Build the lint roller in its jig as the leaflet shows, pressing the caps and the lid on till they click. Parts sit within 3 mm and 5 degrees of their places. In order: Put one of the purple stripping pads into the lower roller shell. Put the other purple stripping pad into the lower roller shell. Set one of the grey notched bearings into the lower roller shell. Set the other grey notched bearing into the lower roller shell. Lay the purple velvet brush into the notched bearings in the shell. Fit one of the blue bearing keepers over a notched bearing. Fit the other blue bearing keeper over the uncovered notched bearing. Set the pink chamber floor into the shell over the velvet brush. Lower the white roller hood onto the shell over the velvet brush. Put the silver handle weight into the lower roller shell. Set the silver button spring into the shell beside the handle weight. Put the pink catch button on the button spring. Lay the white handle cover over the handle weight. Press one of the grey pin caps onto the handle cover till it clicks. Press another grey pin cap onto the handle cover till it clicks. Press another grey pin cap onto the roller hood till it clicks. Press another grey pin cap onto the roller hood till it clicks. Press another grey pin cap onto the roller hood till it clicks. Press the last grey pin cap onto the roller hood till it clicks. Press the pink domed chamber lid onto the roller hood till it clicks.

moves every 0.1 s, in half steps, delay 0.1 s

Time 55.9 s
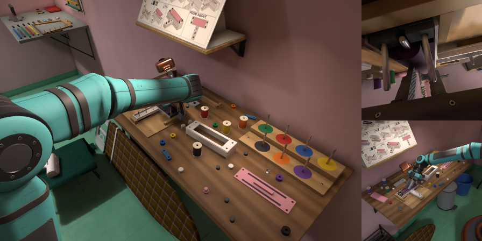C539 R476638457450563560423500436022

R498498498500500500510
R498498498500500500505
hold
hold
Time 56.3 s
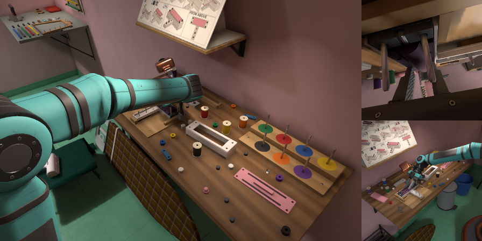C539 R476638457450563560423500436027

hold
R500490496
R500478492
R497468476498502498500
R494462454496504498503
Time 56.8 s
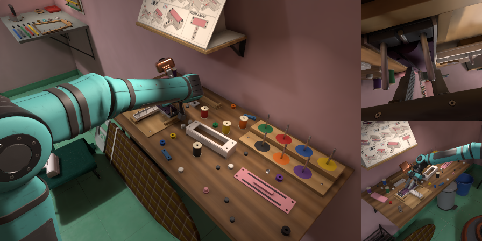C539 R476637457450563560423500436027

R494466424494506496500
R495470394494506496500
R502482370494508496500
R509490358494508494500
